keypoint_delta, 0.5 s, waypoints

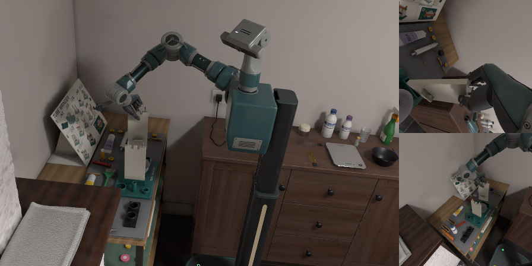R -187 898 1560, 52 84 14, -19 -4 98, 8, tips 15 36 124, 23 59 126, 6 59 125, -10 43 56, -22 42 51. Base. Camera 1194, 5 52 85, 99 -10 0

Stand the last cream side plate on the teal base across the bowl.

R519552539492503476503505460t500522491i498488496m500488495r500500500l501499501 B500500500
